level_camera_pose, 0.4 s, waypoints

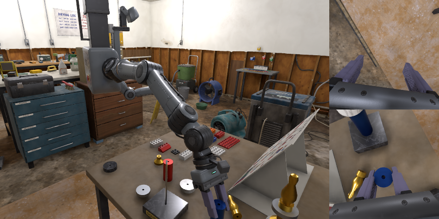R 161 454 423, 27 87 -42, -84 0 -54, 37. L 37 598 1731, 1 100 0, -31 0 -95, 94. Base. Camera 1323, 1 34 94, 100 -1 0
R540614356527587458416500446037 L509650683501600500469500405094 B500500500

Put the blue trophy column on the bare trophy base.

R537603360527587458416500445000
